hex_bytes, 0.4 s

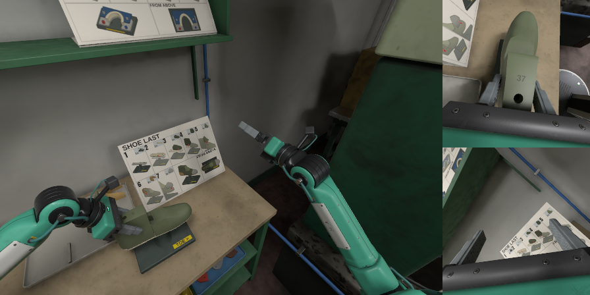R 99 327 509, -61 -7 79, 56 66 50, 110. L -262 527 312, 46 83 30, 56 -1 -83, 50. Base. Head -14 37. Camera 707, 0 61 79, 100 0 0

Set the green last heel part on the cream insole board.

8038027FD8008008000007CF802849800800800A28800800800800800
